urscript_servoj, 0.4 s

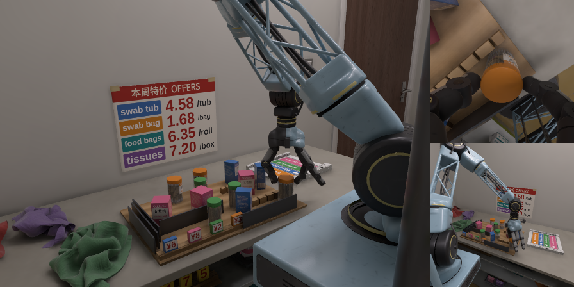R joints -28 40 -67 131 54 46 60, 475 -217 93, -1 -1 -100, -74 -67 2, 51, tips 0 -39 176, 30 101 174, 0 35 178, -30 108 170. Torso joints 498. Camera -156 552 499, 76 -58 -28, -61 -79 -4
servoj([-0.4865, 0.6941, -1.1746, 2.2924, 0.9389, 0.7985, 1.0502])
rq_move(170)
set_thumb([0.000, -0.039, 0.176])
set_index([0.030, 0.101, 0.174])
set_middle([0.000, 0.035, 0.178])
set_ring([-0.030, 0.108, 0.170])
set_torso([0.498])

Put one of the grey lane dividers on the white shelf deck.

servoj([-0.5373, 0.6285, -1.2244, 2.2933, 0.8469, 0.8115, 1.0044])
rq_move(154)
set_thumb([0.000, -0.044, 0.176])
set_index([0.030, 0.120, 0.161])
set_middle([0.000, 0.040, 0.178])
set_ring([-0.030, 0.118, 0.163])
